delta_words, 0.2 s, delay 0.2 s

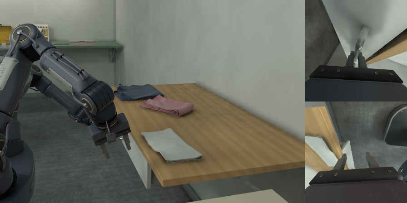R -98 428 906, 19 89 42, -90 32 -28, 60. L -147 565 1386, 86 22 -47, 29 -95 9, 12. Base. Camera 1354, 1 28 96, 100 -3 0

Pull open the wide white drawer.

R right 0 L left 24 near 7 tipaway 0 close 3 B500500500
